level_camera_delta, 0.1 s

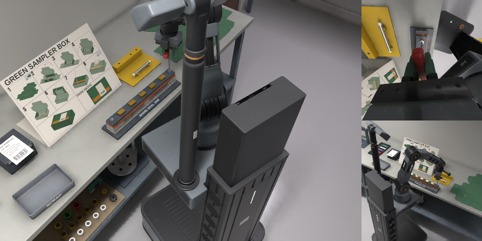R -27 994 1169, 1 100 -1, 92 -1 -40, 17. Base. Camera 1168, 2 77 63, 100 -2 0

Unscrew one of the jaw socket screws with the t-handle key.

R500500500500501500484 B500500500
